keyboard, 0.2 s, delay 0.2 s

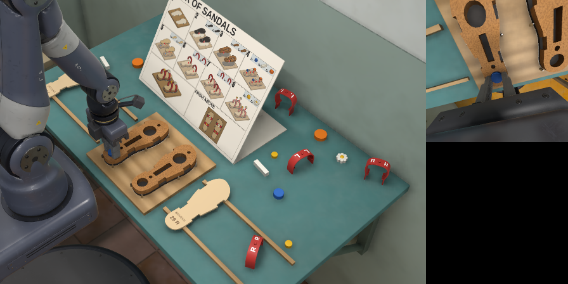R -252 1130 984, 0 100 0, 65 0 -76, 23. Base. Camera 1176, 0 75 67, 100 0 0

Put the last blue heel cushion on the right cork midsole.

> r5 z10
